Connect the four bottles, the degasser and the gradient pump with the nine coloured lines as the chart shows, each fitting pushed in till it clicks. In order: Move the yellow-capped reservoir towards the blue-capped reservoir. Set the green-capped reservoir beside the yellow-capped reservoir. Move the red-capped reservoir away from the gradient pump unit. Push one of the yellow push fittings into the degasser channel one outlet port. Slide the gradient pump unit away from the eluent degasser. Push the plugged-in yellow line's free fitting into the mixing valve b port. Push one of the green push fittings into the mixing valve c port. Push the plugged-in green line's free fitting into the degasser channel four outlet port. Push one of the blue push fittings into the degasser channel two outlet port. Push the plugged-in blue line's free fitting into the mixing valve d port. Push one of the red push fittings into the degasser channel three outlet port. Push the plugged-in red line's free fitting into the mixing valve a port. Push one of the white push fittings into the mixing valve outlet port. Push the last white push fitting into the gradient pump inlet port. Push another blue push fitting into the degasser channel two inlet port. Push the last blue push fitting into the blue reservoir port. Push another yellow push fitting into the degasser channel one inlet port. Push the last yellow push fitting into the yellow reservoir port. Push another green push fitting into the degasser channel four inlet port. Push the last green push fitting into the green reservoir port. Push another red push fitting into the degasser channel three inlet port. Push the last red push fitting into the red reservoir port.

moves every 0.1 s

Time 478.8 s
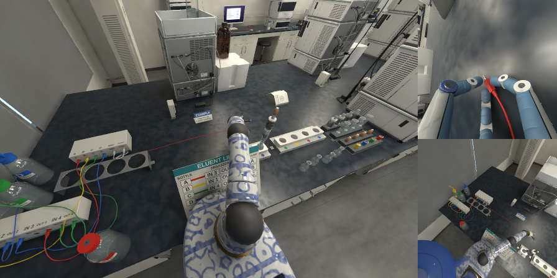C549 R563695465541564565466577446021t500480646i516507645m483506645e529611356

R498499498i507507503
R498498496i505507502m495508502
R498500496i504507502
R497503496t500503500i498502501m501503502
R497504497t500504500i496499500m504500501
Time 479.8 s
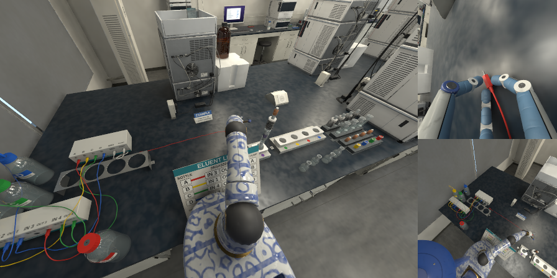C549 R561695463541564565466577446019t500483647i516507646m484507646e527609356

Rt500512494i486494493m514495493
Rt500519489i476488485m524489485
Rt500519490i477488485m523489485
Rt500511494
hold
R500501500t500511494i478490485m521490485
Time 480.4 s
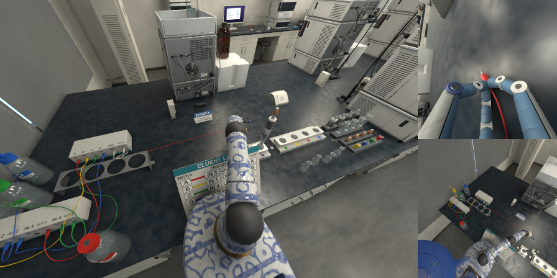C549 R561696463541564565466577446002t500494641i510503643m490503643e527609356

Rt500511493i477490484m522490484
Rt500512493i476490483m523489483
R500502500t500513492i476489482m524489482
Rt500514491i475489480m525489481
Rt500514490i474488479m525488480
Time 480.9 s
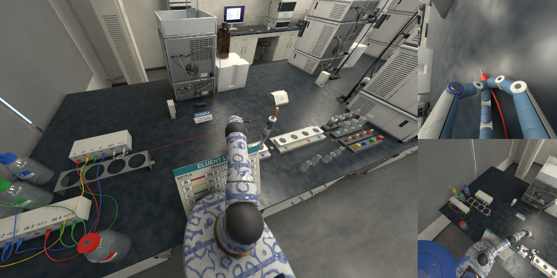C549 R561696463541564565466577446001t500494641i510502643m490503643e527609356

Rt500515490m526488479
Rt500516489i473488478m527487478
Ri472487477m528487477
Rt500517488i471487476m528487476
Rt500518487i470487474m529486475
hold
Ri470486473m530486474
hold
Ri470486474m529486474
R501500500t500510493i478491483m522490483
R501499500t500495501i495501497m505500497
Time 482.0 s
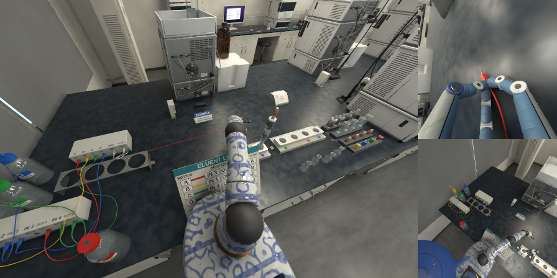C549 R561696463541564565466577446001t500495641i510502643m490503643e527609356

Rt500484505i508508503m492508503
Rt500482506i511510504m489509504
Ri512511504m488510504
R499500499t500495502i510509503m490509503
R499499499t500499500i508508502m492508502
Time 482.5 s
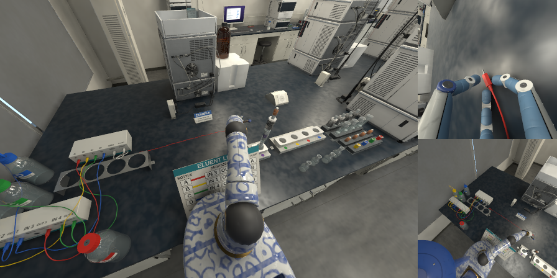C549 R561695463541564565466577446026t500477647i518509645m482508645e527609356

R500497500i507508503m493508503
Ri505507502m494508502
Rm496506502
hold
Ri502503501m498504501
Ri501503501m499504501
Ri500502501m499503501
Rm500503501
Ri499502501
R500501500i499501501m501502501
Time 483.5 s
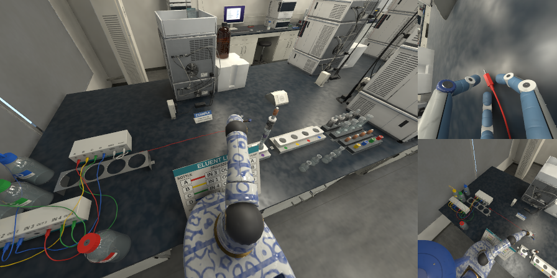C549 R562694463541564565466577446034t500477646i522513647m478513647e527607356

R500498500i498501500
R500494500m502502501
R501493503498497502500i498499499m502501500
R503494505496494503500i499498499m502498499
R505497507495492503500m501497498
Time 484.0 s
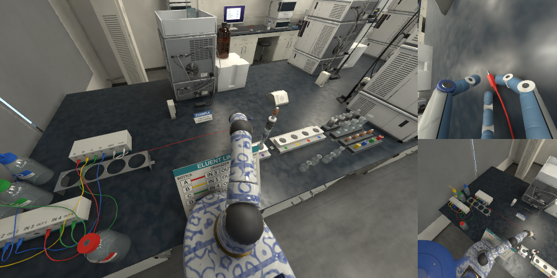C549 R562692464537567564466574442032t500477646i520513647m480514648e532606355

R505501507496492503500i500498500m501497499
R504505504497495502500
R501506501
R499506500
R500506500
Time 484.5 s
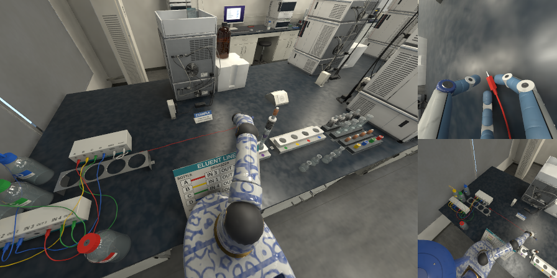C549 R563694466531571563469571436029t500477646i520511647m481511647e539610355

hold
Ri500501500
R500502500t500502500i497500500m502500500
Rt500503499i496499499m504499499
R500502500t500511496i486493494m514494494
Rt500519491i476488486m524488486
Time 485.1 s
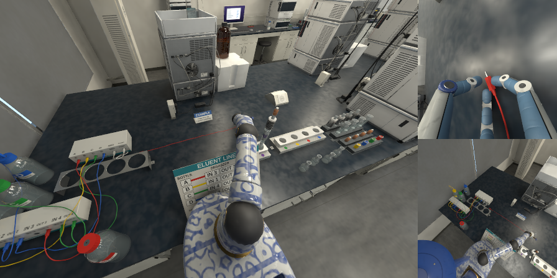C549 R563695466531571563469571436014t500484644i513506644m487506644e539611355

Rt500520490i476487484m524487484
Rt500511495i483492490m516492491
Rt500488507i504507504m495507505
R500500500t500496503i493500498m506500499
R500501500t500506497i482494489m517494490
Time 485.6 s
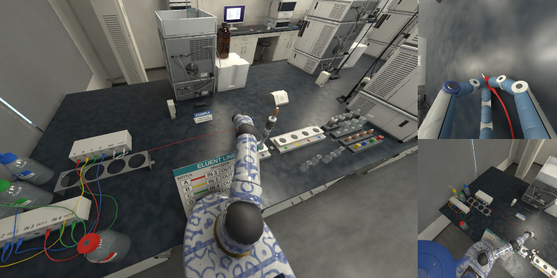C549 R563695466531571564469571436008t500487644i511504644m489504644e539611355

Rt500516490i477490484m522490484
Rt500510494i482493488m517493488
Rt500503498i485496491m514496491
Rt500501500i487497493m512497493
hold
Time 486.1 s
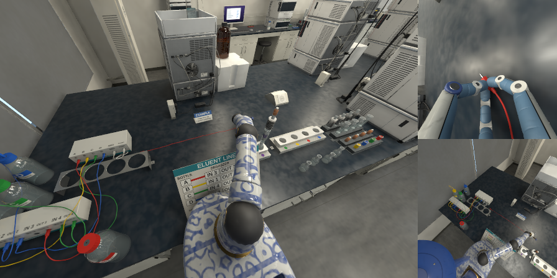C549 R563696466531571564469571436003t500493641i510502643m490501643e539612355

Rt500510494i477491483m523492484
Rt500517488i469487474m530487475
Ri469487473m530487474
hold
R500500500
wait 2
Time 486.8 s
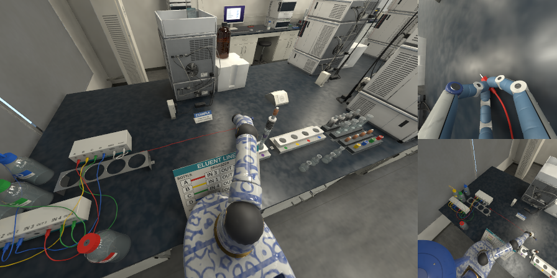C549 R563696466531571564469571436001t500495639i510502643m490501643e539612355

hold
hold
R500492498
R498483497
R497473495
R496467492
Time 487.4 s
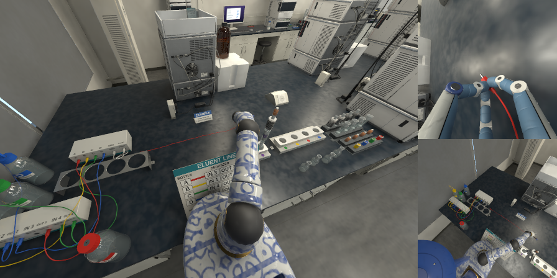C549 R562688464531571564469571437001t500495639i510502643m490501643e538604354

R494460491
R492455491501500499500
R491450491502501499500
R489445490503501498500
R487439489504500498500
